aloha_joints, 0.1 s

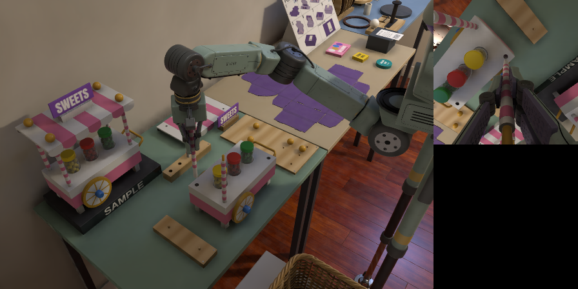R joints 1 114 -78 69 -71 109 -52, 684 338 270, 0 -1 -100, 82 57 0, 9. Torso joints 600. Base. Camera 237 963 936, 38 -65 -66, -87 -49 -3
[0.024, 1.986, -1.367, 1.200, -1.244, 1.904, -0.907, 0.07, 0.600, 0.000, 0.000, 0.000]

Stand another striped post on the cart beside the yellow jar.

[0.032, 1.962, -1.373, 1.244, -1.247, 1.877, -0.879, 0.00, 0.600, 0.000, 0.000, 0.000]
